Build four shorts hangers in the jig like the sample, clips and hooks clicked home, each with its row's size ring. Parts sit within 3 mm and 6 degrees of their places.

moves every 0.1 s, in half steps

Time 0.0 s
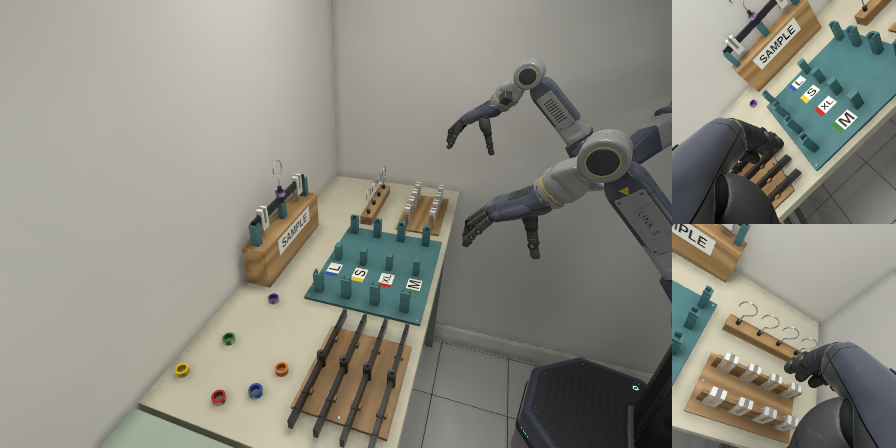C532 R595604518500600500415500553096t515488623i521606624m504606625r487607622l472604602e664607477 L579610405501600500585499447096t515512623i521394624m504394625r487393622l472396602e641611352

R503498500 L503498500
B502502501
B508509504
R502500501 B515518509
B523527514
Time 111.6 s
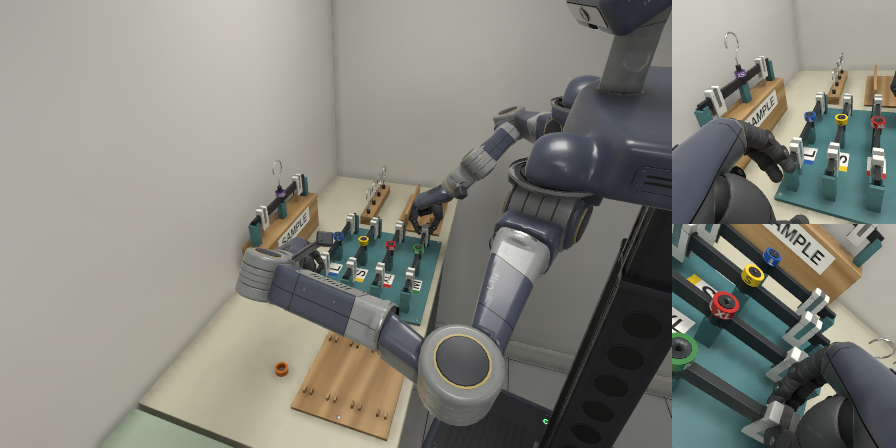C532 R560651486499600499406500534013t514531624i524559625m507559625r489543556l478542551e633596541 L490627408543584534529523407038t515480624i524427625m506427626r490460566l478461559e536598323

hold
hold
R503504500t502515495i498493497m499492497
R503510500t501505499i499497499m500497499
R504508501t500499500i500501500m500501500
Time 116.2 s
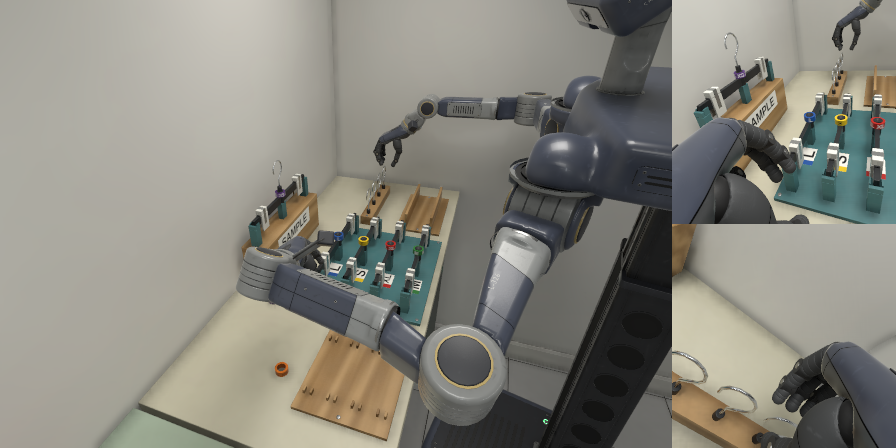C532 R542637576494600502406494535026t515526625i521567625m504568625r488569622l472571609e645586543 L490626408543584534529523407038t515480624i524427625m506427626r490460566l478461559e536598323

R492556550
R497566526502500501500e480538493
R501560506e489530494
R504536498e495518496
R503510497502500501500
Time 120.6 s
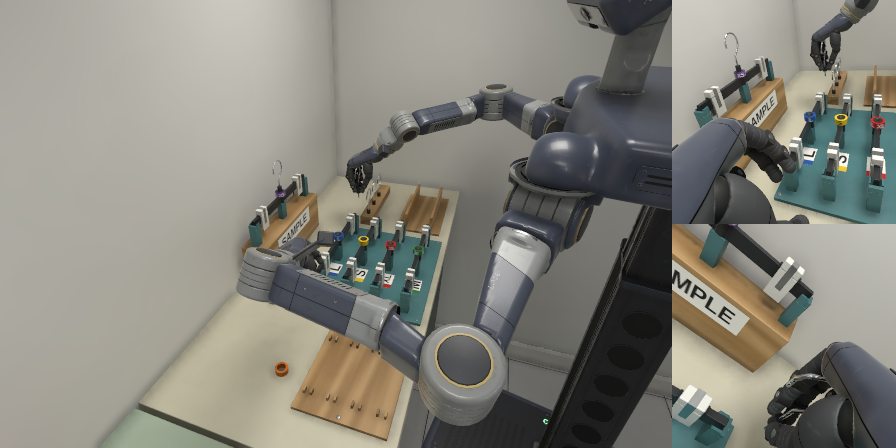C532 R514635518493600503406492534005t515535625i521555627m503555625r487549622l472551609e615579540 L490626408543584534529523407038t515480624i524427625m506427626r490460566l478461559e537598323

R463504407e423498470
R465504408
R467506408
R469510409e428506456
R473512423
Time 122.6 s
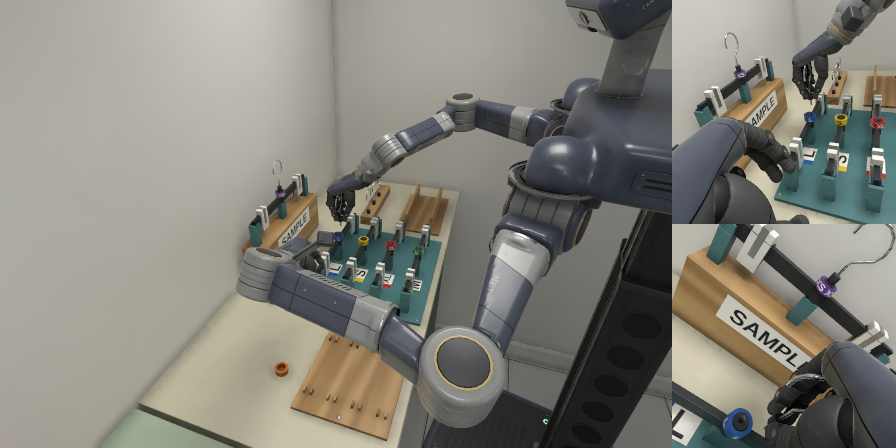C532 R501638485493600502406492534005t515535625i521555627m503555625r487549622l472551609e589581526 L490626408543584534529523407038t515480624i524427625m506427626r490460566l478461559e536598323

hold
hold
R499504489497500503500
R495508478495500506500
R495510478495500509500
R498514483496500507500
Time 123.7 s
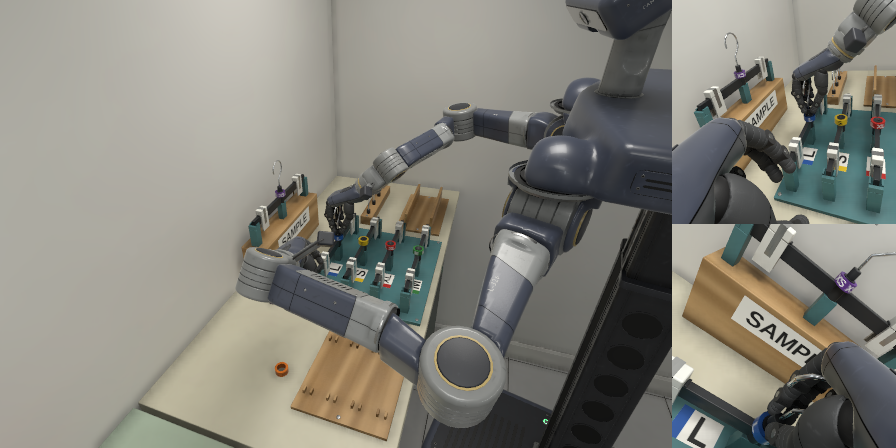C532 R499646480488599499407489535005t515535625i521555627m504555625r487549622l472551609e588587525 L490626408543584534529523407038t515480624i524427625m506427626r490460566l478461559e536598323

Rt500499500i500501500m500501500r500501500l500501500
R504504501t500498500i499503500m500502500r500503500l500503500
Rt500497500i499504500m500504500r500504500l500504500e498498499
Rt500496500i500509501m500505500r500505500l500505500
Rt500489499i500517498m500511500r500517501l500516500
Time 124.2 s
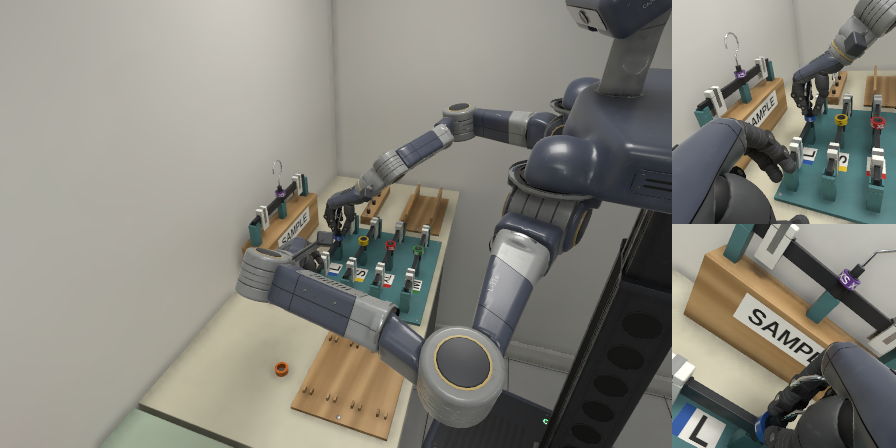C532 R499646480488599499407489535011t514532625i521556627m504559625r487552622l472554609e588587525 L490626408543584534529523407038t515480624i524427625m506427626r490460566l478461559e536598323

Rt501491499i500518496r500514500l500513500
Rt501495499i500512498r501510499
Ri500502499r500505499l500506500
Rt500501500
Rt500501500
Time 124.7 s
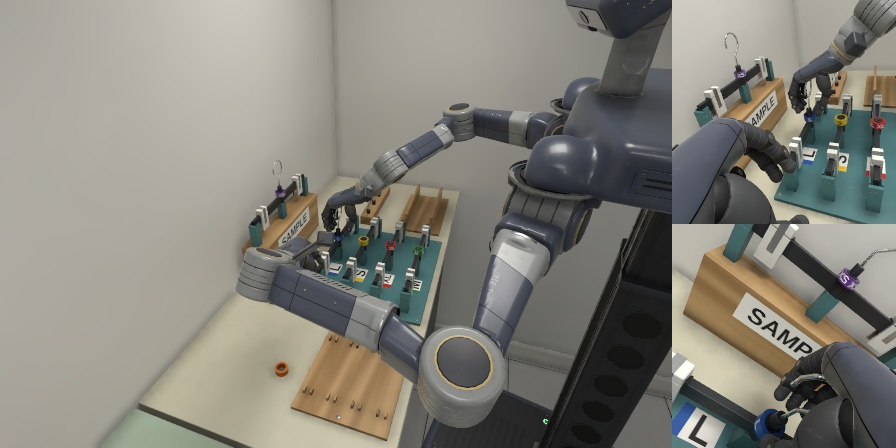C532 R499646480488599499407489535030t515524624i521570625m504568625r487568621l472570610e588587525 L490626408543584534529523407038t515480624i524427625m506427626r490460566l478461559e536598323

R503498500r500501500
R503494500505500507500
R506490499510500513500
R507492498513502516500
R506494499513502516500
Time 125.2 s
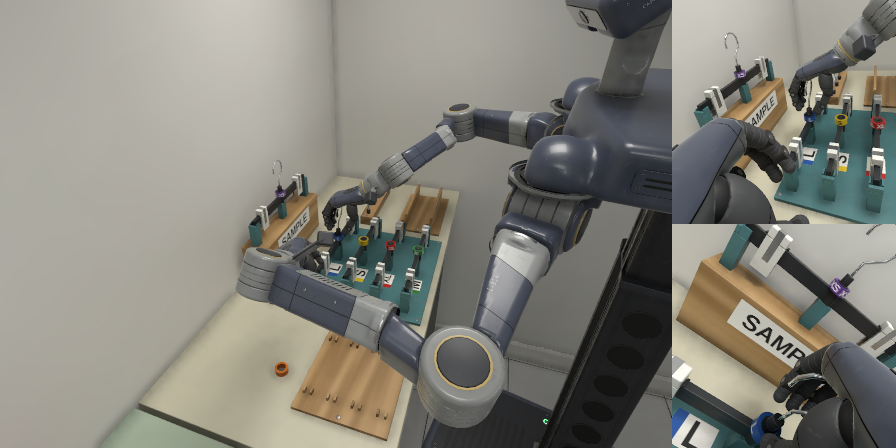C532 R499645480480598505408479534028t515525624i521569625m504568625r487569622l472571610e589588525 L490626408543584534529523407038t515480624i524427625m506427626r490460566l478461559e536598323

hold
hold
R503500500
hold
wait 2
R503510500e497500497
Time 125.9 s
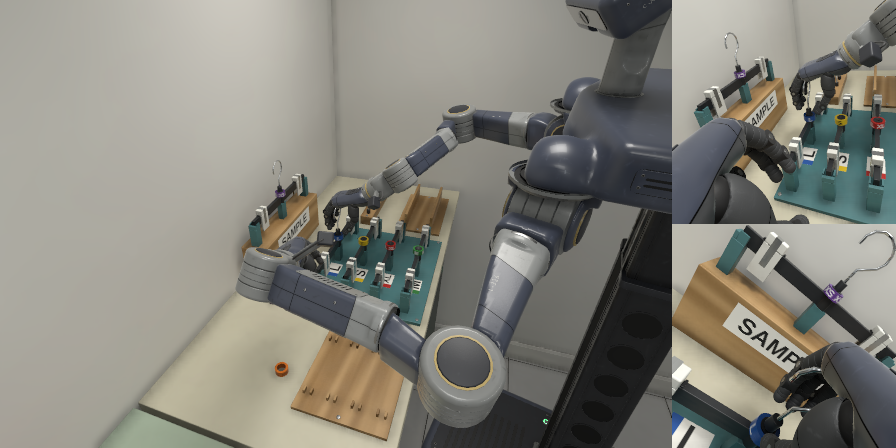C532 R499645480476597508409475534028t515525624i521569625m504568625r487569622l472571610e589589525 L490626408543584534529523407038t515480624i524427625m506427626r490460566l478461559e536598323

R503522503e497504497
R503526503
R506532502i500499500
R505534504i501499500
R505526504
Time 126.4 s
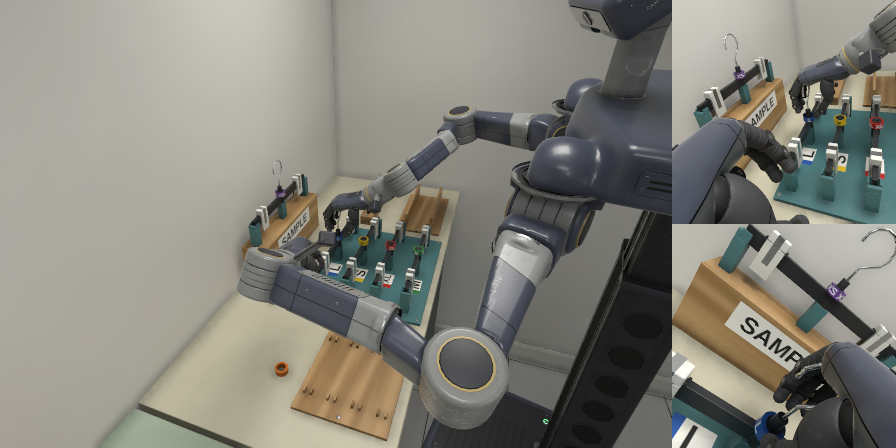C532 R499647480474596509410473533028t515525624i521568625m504568625r487569622l472571610e588589524 L490626408543584534529523407038t515480624i524427625m506427626r490460566l478461559e536599323

R505502504
R505478504499502494500
R499478504497502485500i500500501e489476494
R499490502492500475500t500504500i500497500m500496500r500496500l500495500e485472490
R501504498489500478500i499495500m500495500r500495500e486488488
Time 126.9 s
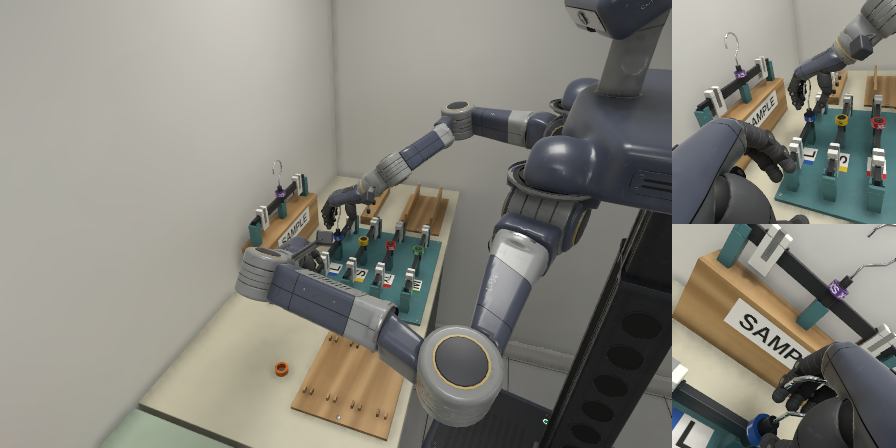C532 R499644481484598507408482535028t515525624i522568626m504568625r487569622l472571610e587585524 L490626409543584534529523407038t515480624i524427625m506427626r490460566l478461559e536599323

R501510498493500486500t500504500i499494500m500495500r500495500l500494500
R503508500t500504500i500495500m500495500r500495500l500494500
Rt500504500i500495500m500495500r500495500l500494500
Ri500494500m500495500r500495500l500493500
Rt500504500i500494500m500495500r500495500l501493499
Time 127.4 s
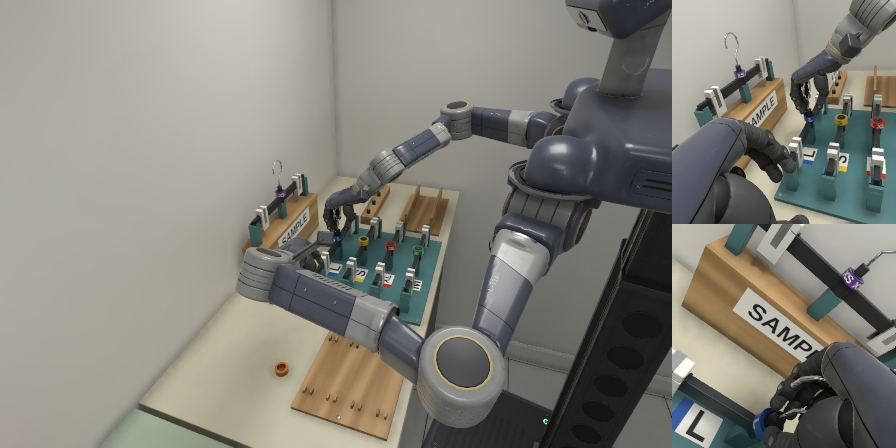C532 R499646480492600503407492535012t516532624i521559626m504559625r487560622l472560610e586585523 L490626408543584534529523407038t515480624i524427625m506427626r490460566l478461559e536598323

Rt499504500i500494500m500495500r500495500l501493499
Rt499504500i500493500m500495500r500495500
R502496501t500499500i500499499m500495500r500495500
R502492501t500504499i500495498m500499499r500494500l500497500
Rt501512496i499493496m500499498
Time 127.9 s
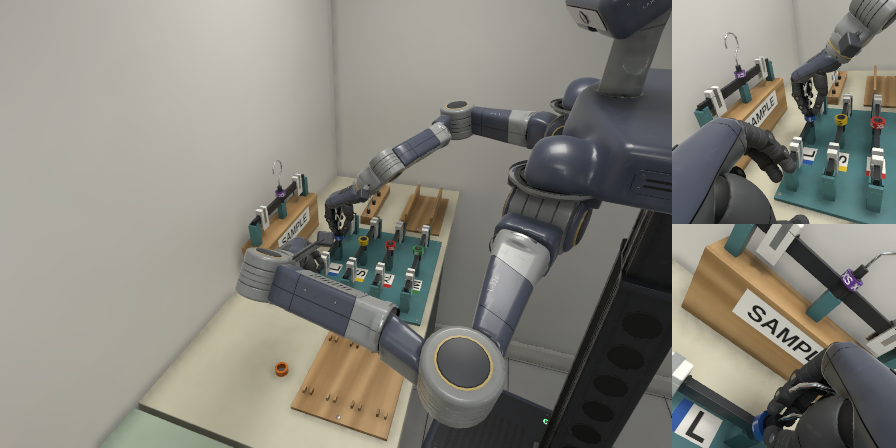C532 R499645480492600503407492535007t515532625i521555626m504553626r487552622l473553609e586585523 L490626408543584534529523407038t515480624i524427625m506427626r490460566l478461559e536598323

Rt502518494i499492497m501499498
Rt502513496i499493498
Rm501497499r500499500
Ri499491497
hold
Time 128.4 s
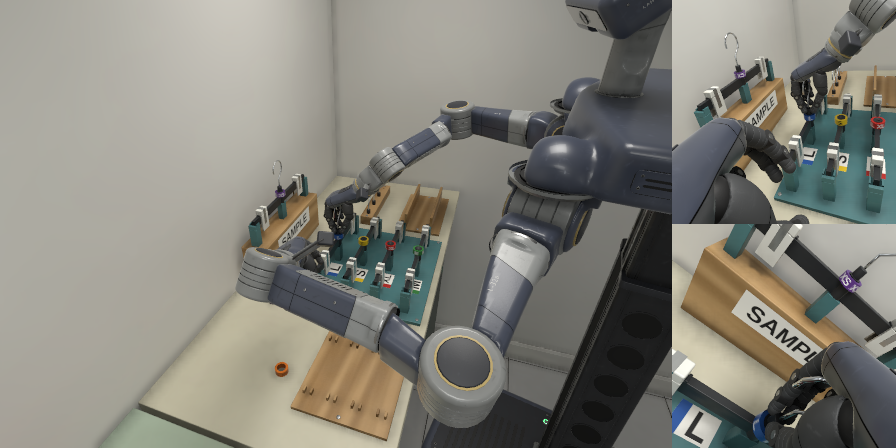C532 R499645480492600503407492535004t515535624i521555626m504555625r487549622l473551609e586585523 L490626408543584534529523407038t515480624i524427625m506427626r490460566l478461559e536598323

Rt501509498i500493498
R504502501t500503499i500498499m500499499
R504506501t500499500i500501500m500501500r500501500l500501500
Rt500498500i499502500m500503500r500503500l500502500
Rt500497500i500503500m500504500r500504500l500504500
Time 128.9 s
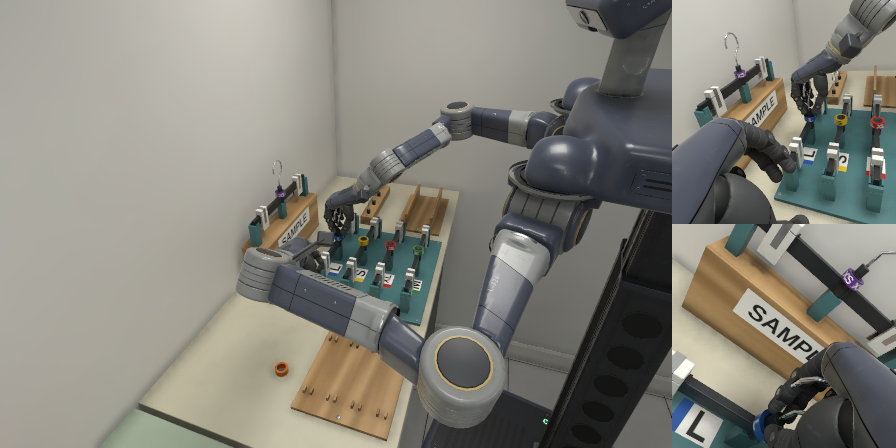C532 R499646480492600503407492535009t515533624i521557626m504557625r487550622l473552609e586586523 L490626408543584534529523407038t515480624i524427625m506427626r490460566l478461559e536598323

Rt500496500i500504500m500505500r500505500l500505500
R503498503t500490500i500514499m500512500r500513500l498516500
R503480505t500492500m500511500r500519500l500513501
R507460511i500509499r500515500l500511501
R514458530i500502500l501507500e519476518
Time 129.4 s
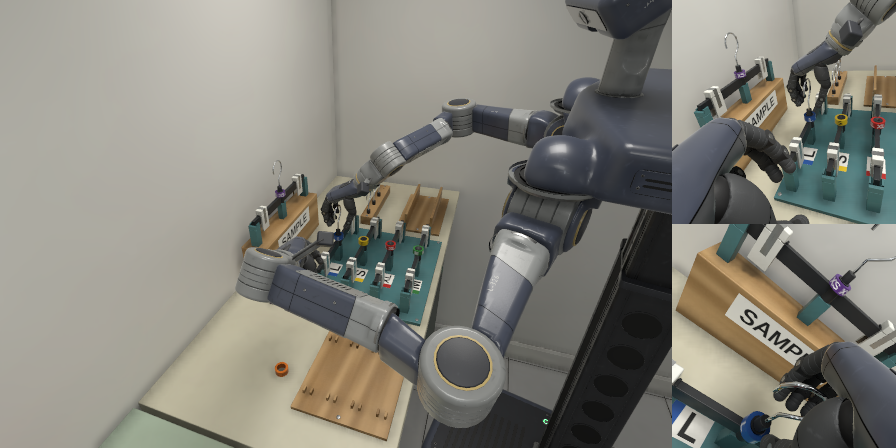C532 R499642482492600503407492535030t515524624i521570625m504569625r487568622l472567610e587584524 L490626408543584534529523407038t515480624i524427625m506427626r490460566l478461559e536598323

R522466552e533474530
R530470574e549478541
R537472588t500502500i500498500m500498500r500498500l500499500e561486543
R538476592t500506499i500498499m500499500l500499500e568488543
R541490594t500502500i500498500m500499500e572496539
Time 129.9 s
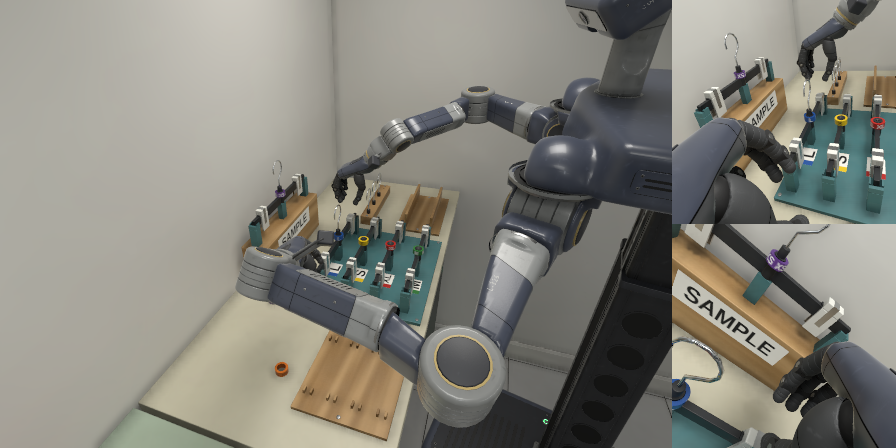C532 R508634504492600503407491535026t515527624i521568625m504568625r487569622l472570609e602578535 L490626408543584534529523407038t515480624i524427625m506427626r490460566l478461559e536598323

R543498595t500505499i500497499e573502534
R544500594t500498500i500500501e572502529
R544502594e572504523
R543504595498500499500i500501500e566504518
R543504595t500499501e564504514
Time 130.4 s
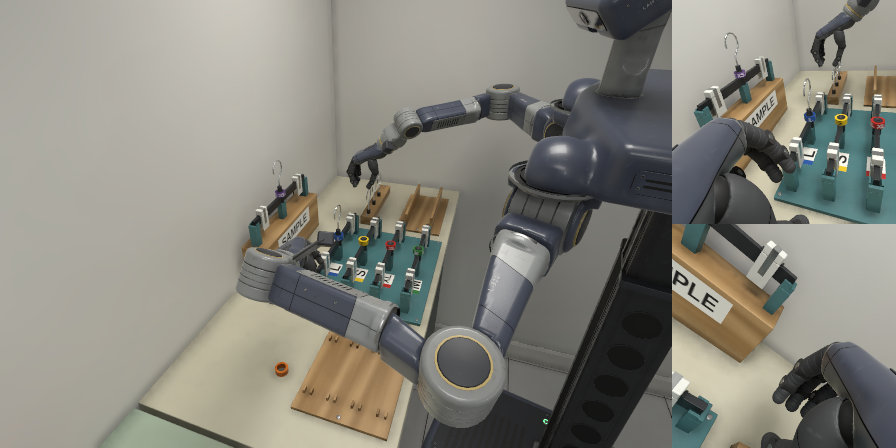C532 R519635530493600502407492535027t515526624i521568625m504568625r487568622l472570609e622579542 L490627408543584534529523407038t515480624i524427625m506427626r490460566l478461559e536599323

R543502595e558508509
R543500595e555508506
R544502594e551508504
R544506594e546514501
R541508591e534516500
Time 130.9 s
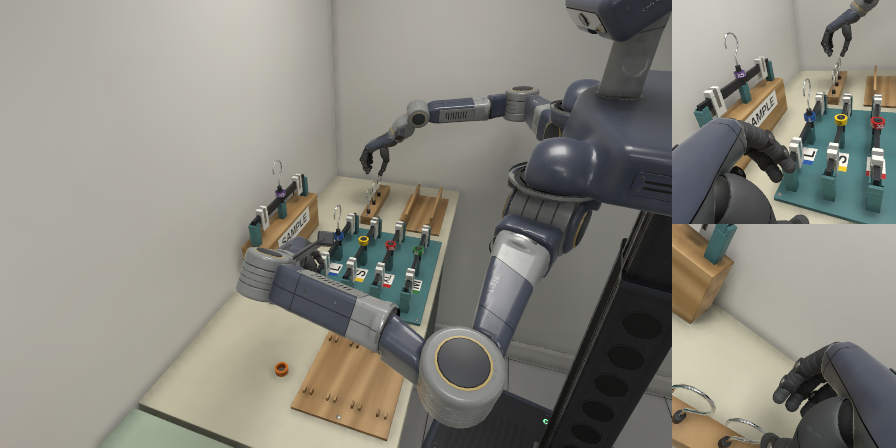C532 R531636557493600503407492535027t515526625i521568625m504568625r487568622l472570609e637581544 L490626408543584534529523407038t515480624i524427625m506427626r490460566l478461559e536599323

R535532576e523528498
R528558560e511540496
R517568532e501542496
R507562511e497536495
R503538500e495524496
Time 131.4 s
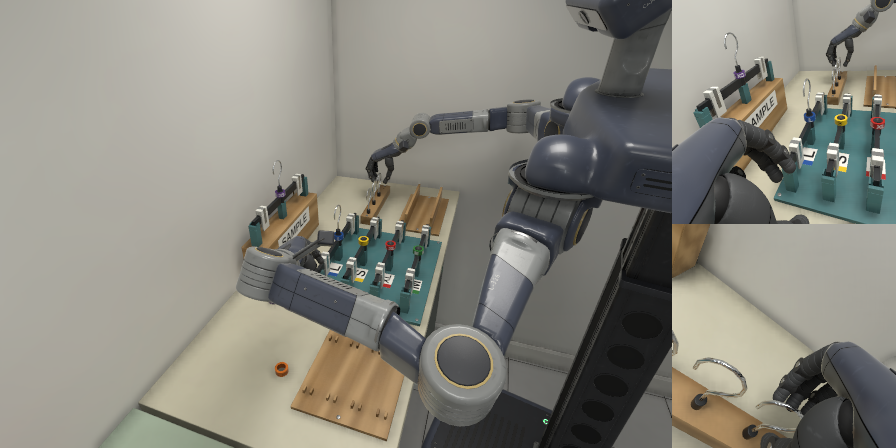C532 R536651568493600502407493535027t515526625i521568625m504568625r487568622l472570609e640590543 L490626409543584534529523407038t515480624i524427625m506427626r490460566l478461559e536598323

Re496508499
hold
R501498498
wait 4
R501498498
R500498497
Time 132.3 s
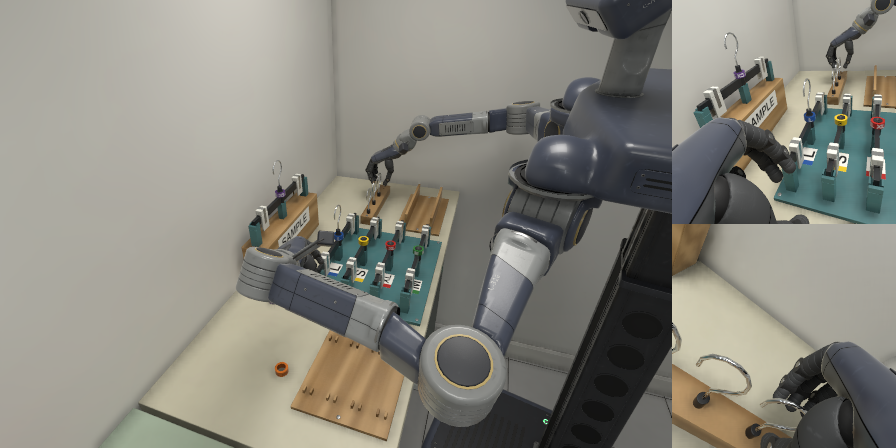C532 R535651567493600503407492535027t515526625i521568625m504568625r487568622l472570609e640591543 L490626408543584534529523407038t515480624i524427625m506427626r490460566l478461559e536598323

hold
hold
hold
R503522500
R503544500t500505499i500497500m500496500r500496500l500496500
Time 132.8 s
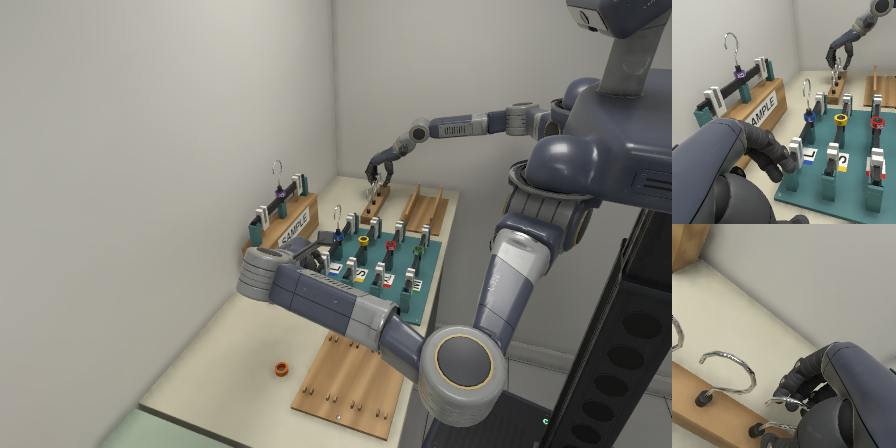C532 R535655567493600503407492535027t515526625i521568625m504568625r487568622l472570609e640592542 L490626408543584534529523407038t515480624i524427625m506427626r490460566l478461559e536598323

R503552500500498500500t500506499m500495500r500495500l500495500
R504546501t500506500i500496500r500495500l500495500e494522495
R503526500i500496500m500495500r500495500l500495500
Rt500503500m500495500r500495500l500495500
Rt500504500i500496500m500495500r500495500l500495500
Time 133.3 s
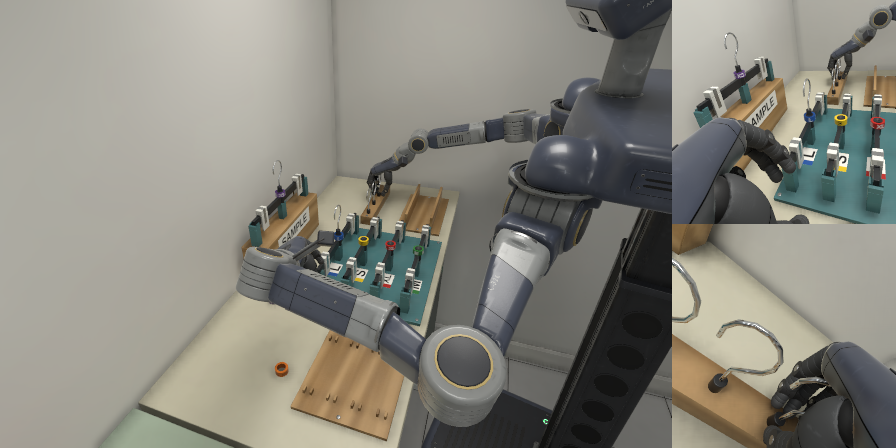C532 R535662567493600503406492534013t515533624i521562625m504560625r487560622l472562609e639597541 L490626408543584534529523407038t515480624i524427625m506427626r490460566l478461559e536599323

Rt500505500i500496500m500495500r500495500l500495500
Ri500496500m500495500r500495500l500495500
Rt500501500i500496500m500495500r500495500l501495500
Rt500499500i500496500m500495500r500495500l501494500
R502494501t500504499i500499500m500499500r500497500l500497500
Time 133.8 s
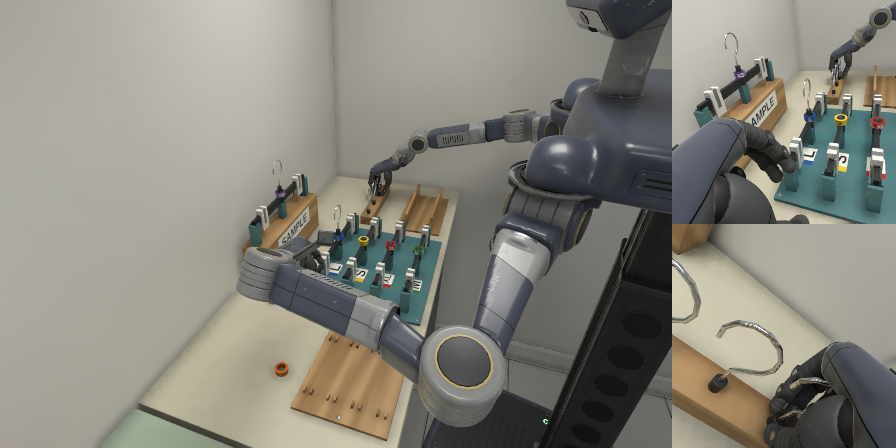C532 R535662567493600503406492534007t515533625i521557626m504555626r487553622l473554609e639597541 L490626408543584534529523407038t515480624i524427625m506427626r490460566l478461559e536598323

R503472500t501510497i500499499m500500499r500499500l500499500
R501442498t501512497
R501416498t500510497i500496498m500497498r500499500l500499500e502454510
R503400497t500507498l500499500e505444509
R500400487t499504499i500496499e502448507
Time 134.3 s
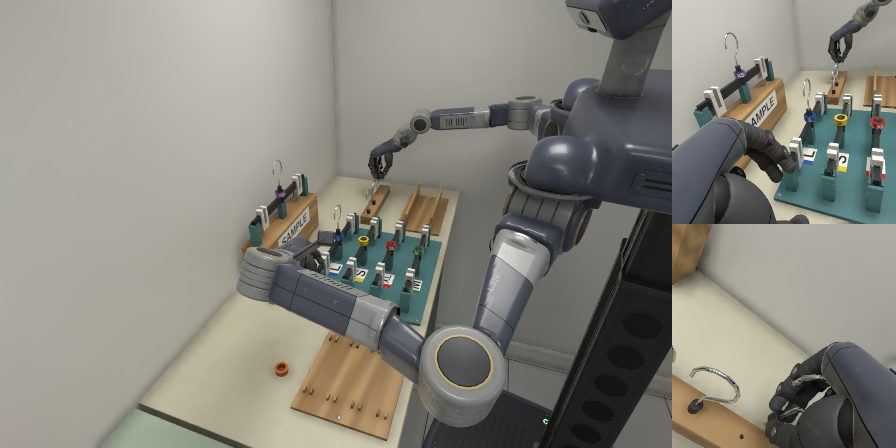C532 R536643567493600503406492535005t516537624i521559625m504556626r487551622l472553609e641588543 L490626408543584534529523407038t515480624i524427625m506427626r490460566l478461559e536599323

R496414473e499454504
R492446447t500505499e499466502
R490476419e496472502
R487494403t500506498i499497499
R486502395t500507498
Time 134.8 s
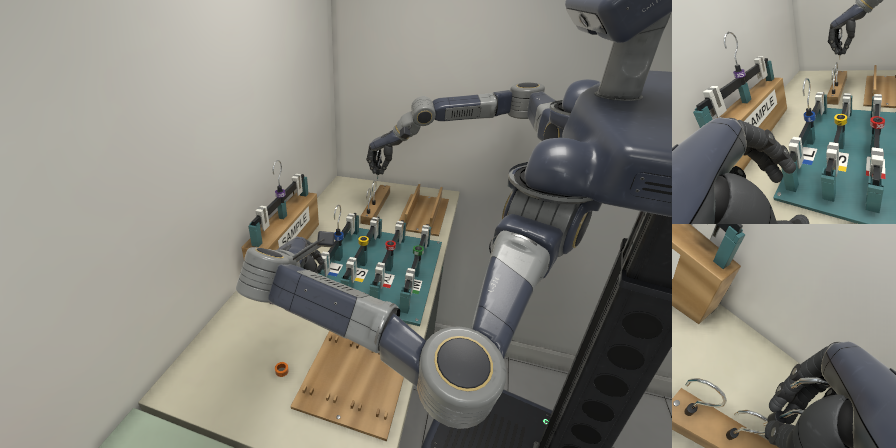C532 R532633548493600503406492535005t515537625i521558625m504556626r487551622l472553609e640579544 L490626408543584534529523407038t515480624i524427625m506427626r490460566l478461559e536599323

R484502393t500508498i499496499
R486506395e459496500
R484504393e452498499
R484504393e446502497
R487506393e438504493
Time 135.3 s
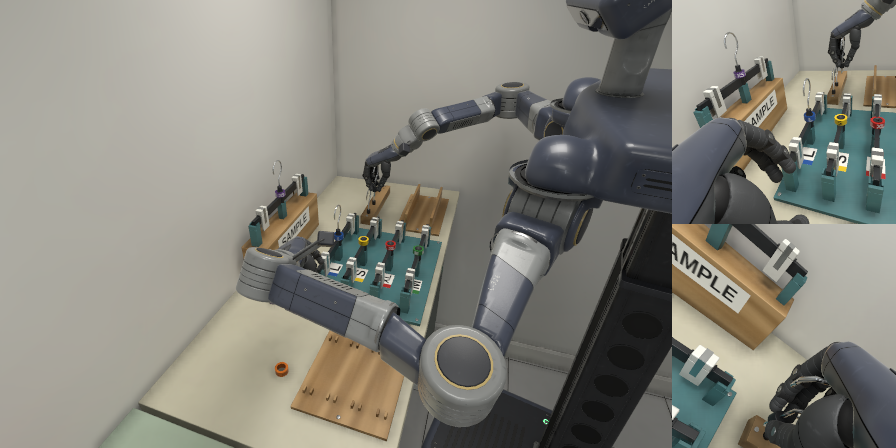C532 R528635519493600503406492534005t515537625i521558625m504556626r487551622l472553609e629578543 L490627408543584534529523407038t515480624i524427625m506427626r490460566l478461559e536599323

R486504395e429504488
R483504395e422508482 Le500500500
R483506395500500500500e415510474
R479508397e410508467
R475510401e411512460 Le497506503
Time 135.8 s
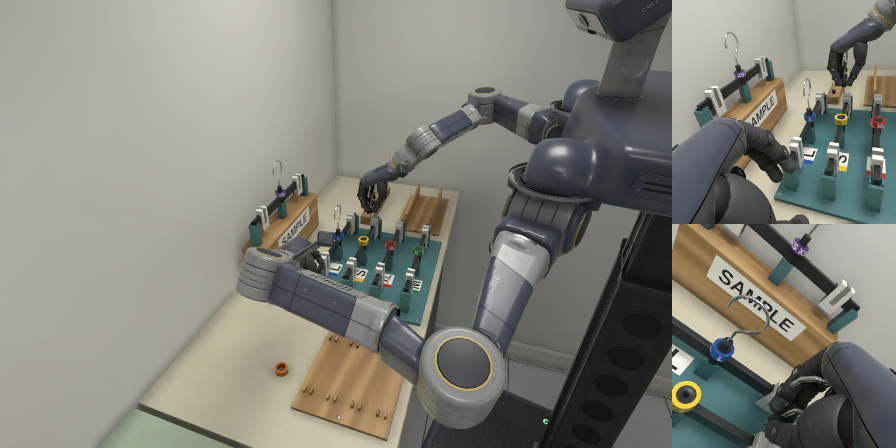C532 R522637490493600503406492534005t515537625i521558625m504556626r487551622l472553609e608580538 L490627408543584534529523407038t515480624i524427625m506427626r490460566l478461559e536599323

R477510416e424510460
R481508435
R491506464
hold
hold
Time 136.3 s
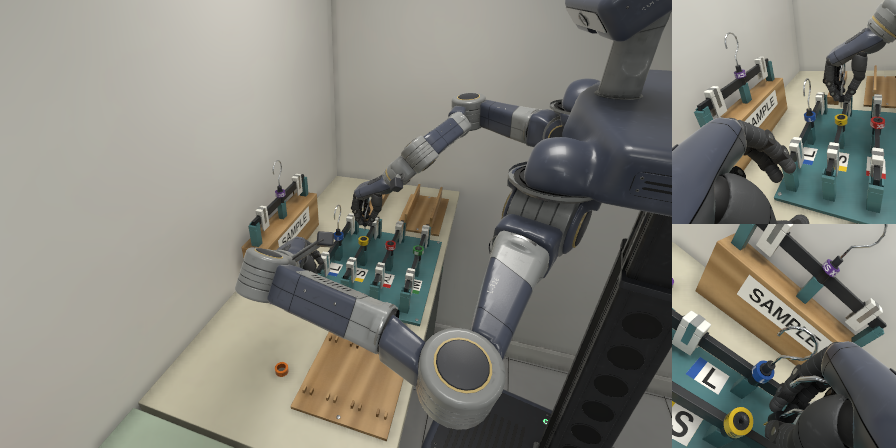C532 R518638478493600503406492535005t515537625i521558625m504556626r487551622l472553609e595582530 L490626408543584534529523407038t515480624i524427625m506427626r490460566l478461559e536599323

hold
hold
hold
R499504486500498500500
R495510475500494500500
R496512476498494499500
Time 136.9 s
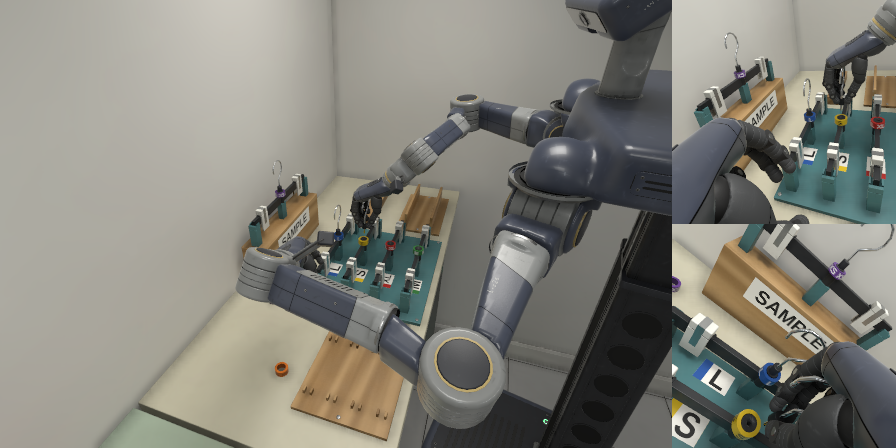C532 R517639475493600503406493533005t515537625i521558625m504556626r487551622l472553609e593583529 L490626408543584534529523407038t515480624i524427625m506427626r490460566l478461559e536599323

R497514485
R501518493500498500500
R503520497
R503522500
R504522501t499505498i500496499m500497499e500504500
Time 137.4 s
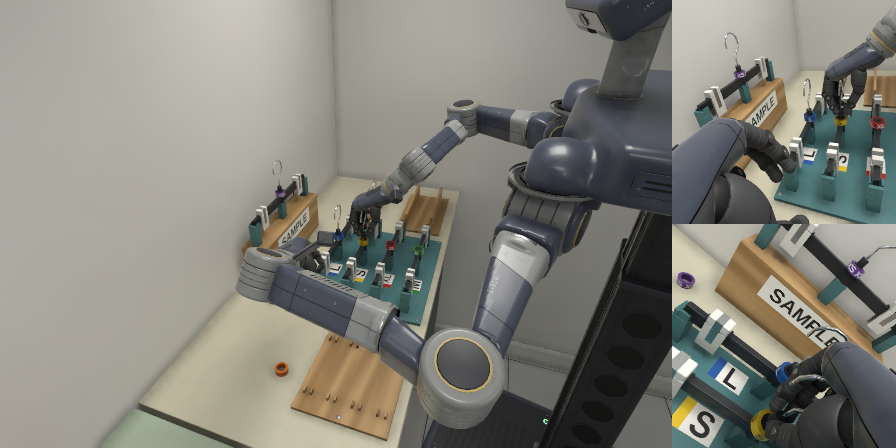C532 R517645473494600502405493531005t515537625i521558625m504556626r487551622l472553609e592586528 L490626408543584534529523407038t515480624i524427625m506427626r490460566l478461559e536599323

R502512501t500502500i500499500m500499500e498498499
Rt500499500i500501500m500501500r500501500l500501500e500502500
Rt500498500i500503500m500503500r500503500l500503500
Rt500497500i500504500m500504500r500504500l500504500
Rt500496500i500505500m500505500r500505500l500505500
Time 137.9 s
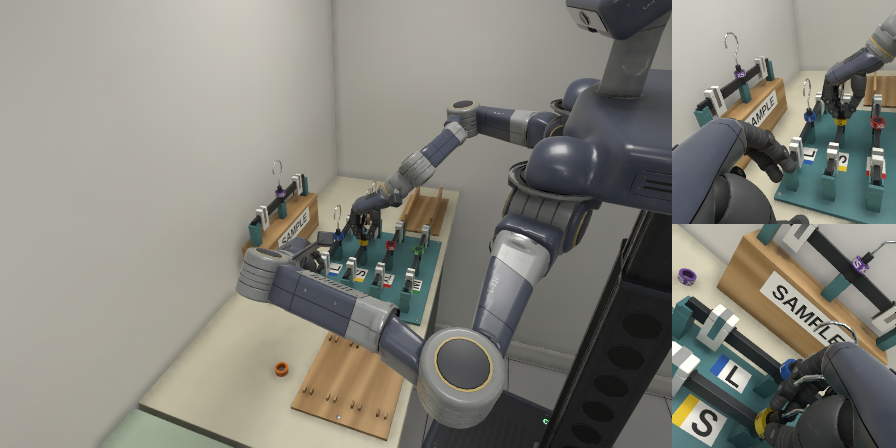C532 R517646473494600502405493531009t515535625i521560625m504558626r487553622l472555609e592586528 L490627408543584534529523407038t515480624i524427625m506427626r490460566l478461559e536599323

Rt500489499i500510500m500510500r500514500l499512500
Rt500491499i500506500l500509500
Rl500508500
Rt500498500r500505500l501506500
hold
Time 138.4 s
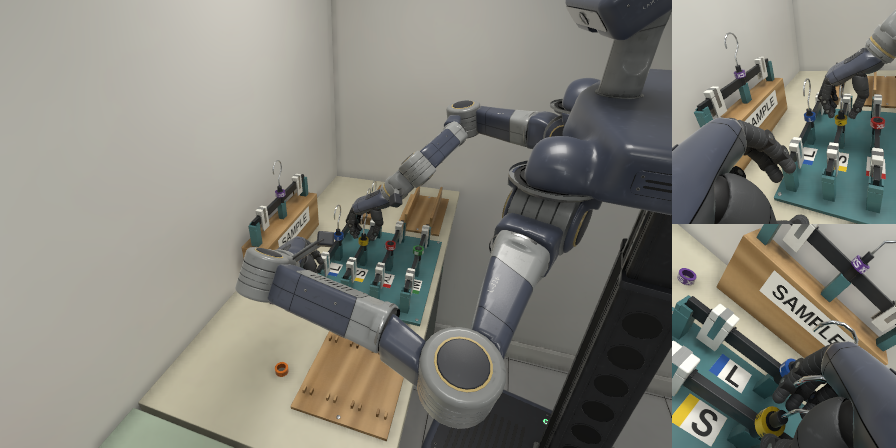C532 R517646473494600502405493531028t515525624i521568625m504568626r487567622l472567609e592586528 L490626408543584534529523407038t515480624i524427625m506427626r490460566l478461559e536599323

hold
R504498501t500501500
R504494501504502511500
R504490501507506519500
R506492499509506523500
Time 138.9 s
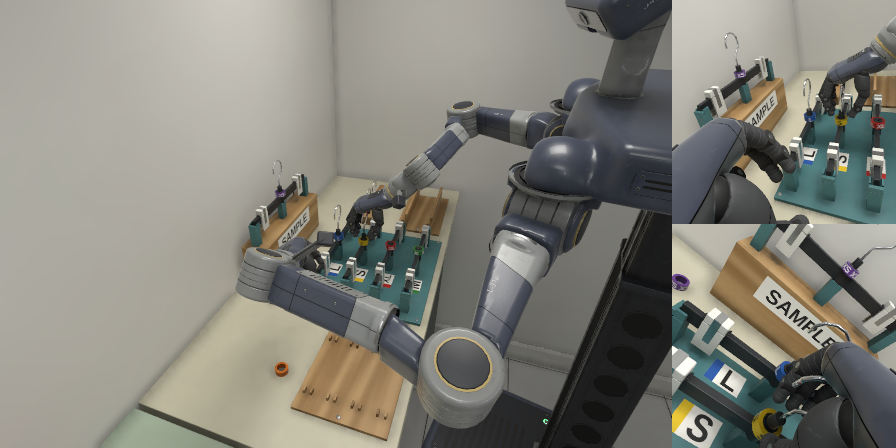C532 R517645473487599505406486532028t515525624i521568625m504568626r487569622l473570609e592587528 L490626408543584534529523407038t515480624i524427625m506427626r490460566l478461559e536599323

R506496499508504522500
R506498499504502514500
hold
hold
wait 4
R503498503
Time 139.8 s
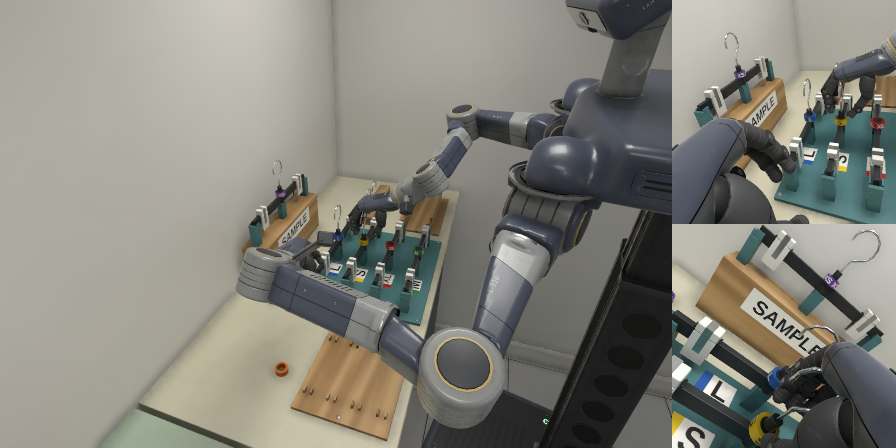C532 R517645473476597509409475533028t515525624i521568625m504568626r487569622l473570609e592589528 L490626408543584534529523407038t515480624i524427625m506427626r490460566l478461559e536599323

hold
hold
hold
R503510500e498502499
R503522500e497508495
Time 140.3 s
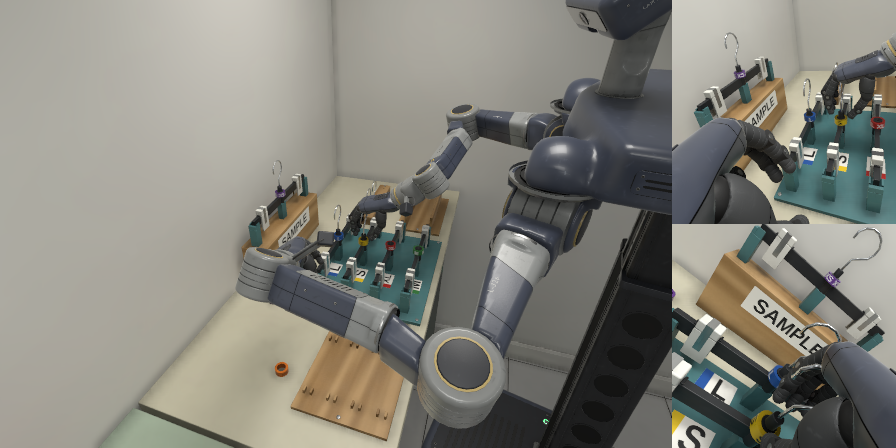C532 R517646473476597509409475533028t515525624i521568625m504568626r487569622l473570609e592589528 L490626408543584534529523407038t515480624i524427625m506427626r490460566l478461559e536599323

R503526500e498512496
R504532501
R505534504
R505526504
R505502504
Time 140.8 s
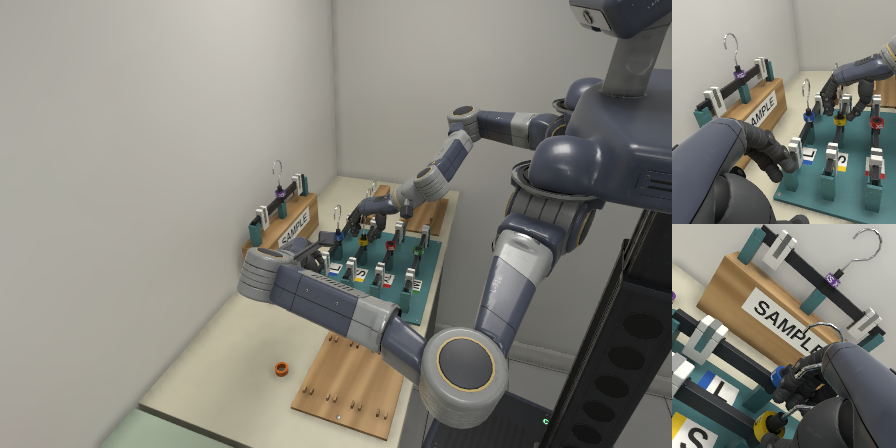C532 R516647473475596509410474533028t515525624i521568625m504568626r487569622l473570609e592590527 L490626408543584534529523407038t515480624i524427625m506427626r490460566l478461559e536599324

R505478504499502494500e499480504
R500478503496502486500
R500492500492500475500t500504500i500496500m500495500r500495500l500496500
R500506500491498477500t500505500i500495500m500494500l500495500
R502510501493500486500i500495500r500494500l500495500
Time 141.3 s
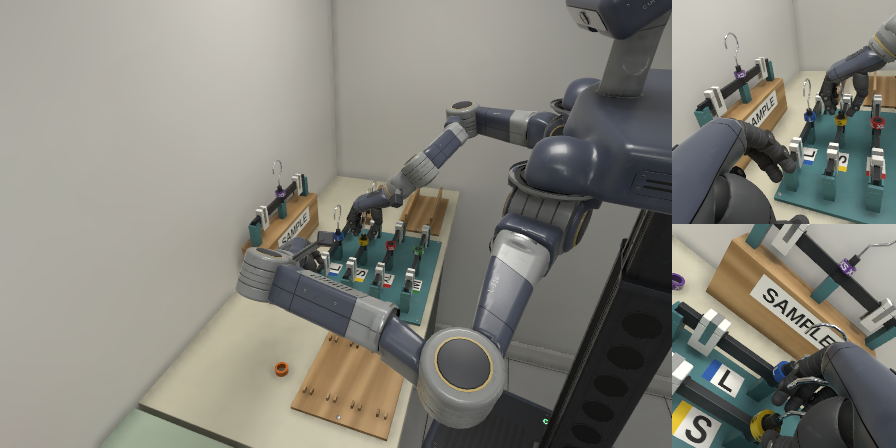C532 R516645473491600503407490535020t515529624i521564626m504564626r487565622l473567609e591587527 L490626408543584534529523407038t515480624i524427625m506427626r490460566l478461559e536599323

R502508501497500495500t500504500i500494500m500494500r500494500l500495500
Rt500504500i500494500m500494500r500494500l500495500
Rt500504500i500494500m500494500r500494500l500494500
Rt500504500i500494500m500494500r500494500l500494500
Rt500504500i500494500m500494500r500494500l500494500
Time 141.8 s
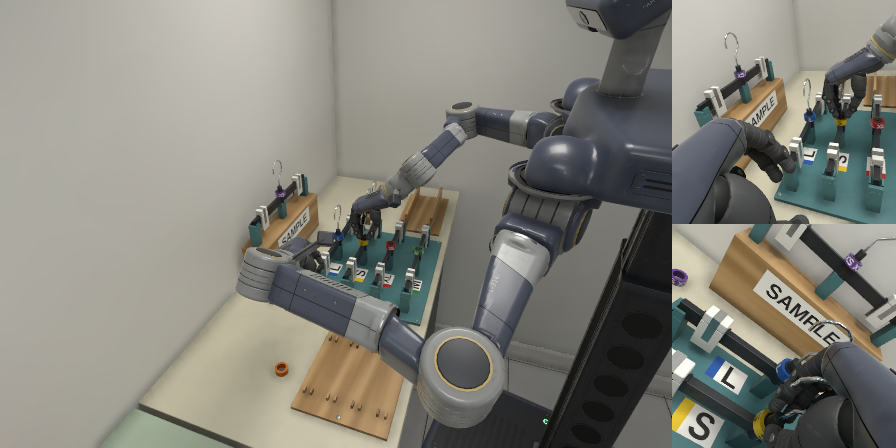C532 R516646473492600503407492535008t515534625i521557626m504555626r487556622l472558610e591587527 L490626408543584534529523407038t515480624i524427625m506427626r490460566l478461559e536599323

Rt500499500i500499500m500494500r500494500l500494500
R503496503t500506498i500496498m500499499r500495500l500494500
R503492503t501512496i499494497m500499498
Rt501514495
R503496500t501513496i499493497m501497498r500498500
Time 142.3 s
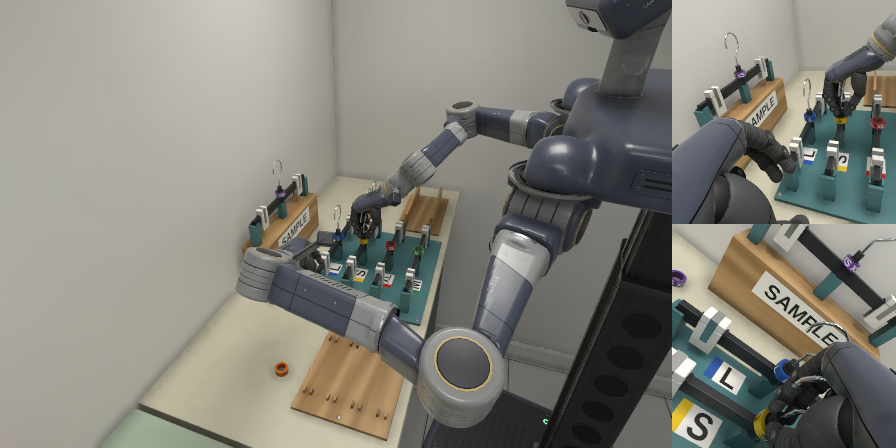C532 R516645474492600503407492535004t515536624i521556626m504555625r487550622l472552610e591587527 L490626408543584534529523407038t515480624i524427625m506427626r490460566l478461559e536599323

Rt501511497i500492497
Ri500491497l500499500
Rm500496498
hold
Rt501508498i499494498m500497499
R503502500t500503499i500498499m500499499
R503506500t500499500i500501500m500501500r500501500l500501500
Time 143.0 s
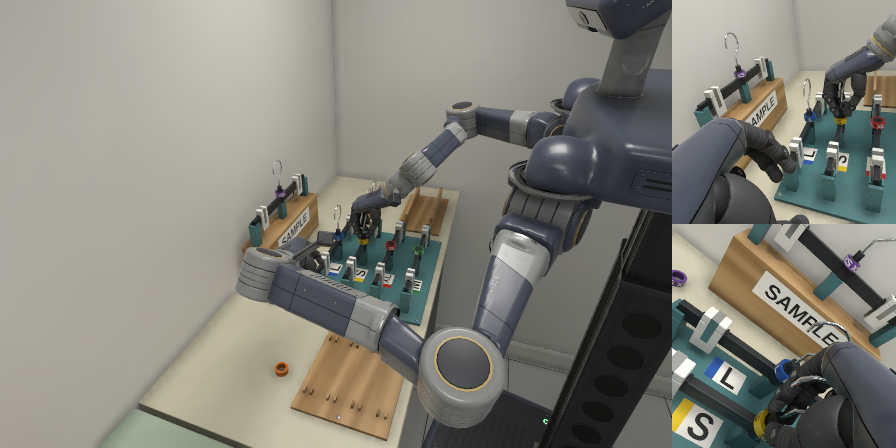C532 R516645473492600503407492535005t515535624i522556626m504555626r487549622l472551610e591587527 L490626408543584534529523407038t515480624i524427625m506427626r490460566l478461559e536599323

Rt500498500i500502500m500503500r500503500l500503500
Rt500497500i500503500m501504500r500504500l500504500
Rt500496500i500504500m501505500r500505500l500505500
R503496503t500489500i500513500m500513500r500516500l500516500
R505480507t500492500i499511500e502480504
